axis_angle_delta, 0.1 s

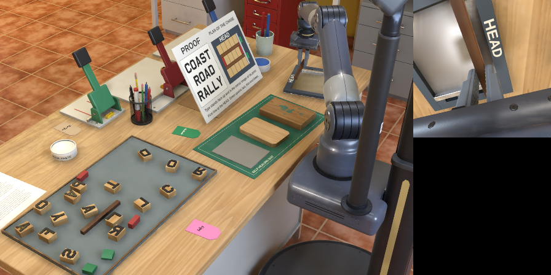R 441 -514 83, 0 0 -100, 98 22 0, 13. Base. Camera -412 1471 1189, 45 -68 -57, -83 -55 0

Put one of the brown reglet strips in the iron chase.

position: -1.5 -3.0 -1.4; rotation: -0.31 0.64 0.71 0.7; gripper: 0.8
base: 0.0 0.0 0.0
